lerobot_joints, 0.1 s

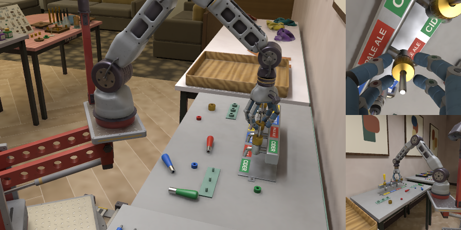R joints 34 31 99 0 49 148, 781 -319 130, 0 0 -100, -100 4 0, 29, tips 18 -22 146, 18 23 146, -18 22 146, -18 -23 146. Torso joints 316. Base. Camera 130 -1254 700, 29 85 -45, 95 -31 2
{"j1.pos": 34.1, "j2.pos": 31.4, "j3.pos": 99.0, "j4.pos": 0.0, "j5.pos": 49.3, "j6.pos": 148.2, "grip.pos": 23, "thumb_x.pos": 18.3, "thumb_y.pos": -22.3, "thumb_z.pos": 146.4, "index_x.pos": 18.4, "index_y.pos": 22.5, "index_z.pos": 146.3, "middle_x.pos": -18.4, "middle_y.pos": 22.4, "middle_z.pos": 146.1, "ring_x.pos": -18.4, "ring_y.pos": -22.9, "ring_z.pos": 146.4, "t1.pos": 315.8, "forward.pos": 0.0, "left.pos": 0.0, "turn_left.pos": 0.0}

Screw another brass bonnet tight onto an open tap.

{"j1.pos": 34.2, "j2.pos": 31.5, "j3.pos": 99.0, "j4.pos": 0.2, "j5.pos": 49.2, "j6.pos": 120.6, "grip.pos": 23, "thumb_x.pos": 18.6, "thumb_y.pos": -22.1, "thumb_z.pos": 146.3, "index_x.pos": 18.4, "index_y.pos": 22.1, "index_z.pos": 146.9, "middle_x.pos": -18.4, "middle_y.pos": 22.1, "middle_z.pos": 146.7, "ring_x.pos": -18.4, "ring_y.pos": -21.6, "ring_z.pos": 147.0, "t1.pos": 315.7, "forward.pos": 0.0, "left.pos": 0.0, "turn_left.pos": 0.0}
